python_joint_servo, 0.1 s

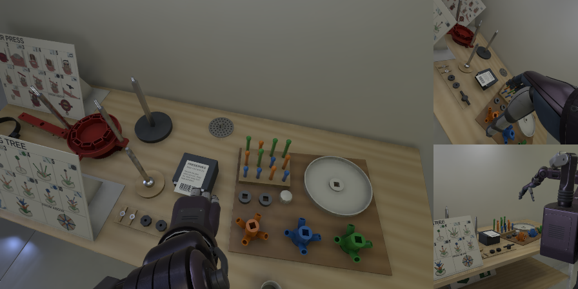R joints 14 119 0 111 109 -59 22, 411 -362 354, 0 0 -100, 100 0 0, 81, tips 13 -10 103, 18 89 104, 3 90 105, -11 90 102, -24 88 86. Torso joints 636. Base. Camera 309 -419 747, 56 3 -83, -2 -100 -5
arm.servo_j([0.248, 2.079, 0.009, 1.938, 1.906, -1.029, 0.379])
arm.gripper.move(0.081)
arm.move_thumb(0.013, -0.010, 0.103)
arm.move_index(0.018, 0.089, 0.104)
arm.move_middle(0.003, 0.090, 0.105)
arm.move_ring(-0.011, 0.090, 0.102)
arm.move_little(-0.024, 0.088, 0.086)
torso.move(0.636)
base.move(0.000, 0.000, 0.000)

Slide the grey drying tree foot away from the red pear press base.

arm.servo_j([0.249, 2.077, 0.008, 1.934, 1.907, -1.031, 0.376])
